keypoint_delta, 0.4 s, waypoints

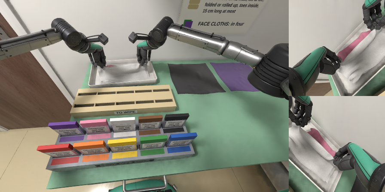R 0 344 509, -5 100 -2, -43 0 91, 0, tips 16 43 123, 21 57 125, 4 57 125, -13 51 122, -27 53 110. L -197 345 476, 5 100 0, -8 1 -100, 0, tips 16 -45 122, 23 -56 125, 5 -54 124, -13 -51 122, -27 -53 109. Base. Head -10 38. Camera 1217, 3 77 64, 100 -4 0

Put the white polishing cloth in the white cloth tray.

R496523528499500501500500501t503526487i499483493m501492496r500500500l500500500 L495522527499501501499501501t503478488i497516493m500505498r500499500l500499500 E499500
